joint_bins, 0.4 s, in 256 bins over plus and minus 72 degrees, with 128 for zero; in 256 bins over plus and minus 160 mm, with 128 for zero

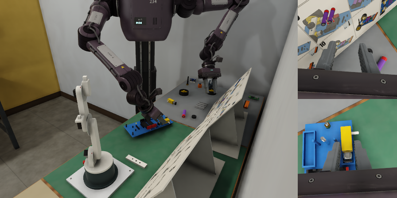R joints 65 11 -104 56 -48 28 -160, 453 57 50, -30 57 -76, 89 46 -1, 23. L joints 31 98 -88 135 3 -39 -81, 345 332 149, 57 3 -82, 17 -98 9, 39. Torso joints 833. Base. Camera 1197 -55 546, -89 6 -45, 7 100 0

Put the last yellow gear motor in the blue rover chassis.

134 143 131 152 125 123 134 53 125 138 111 134 151 131 112 81 128 128 128 128
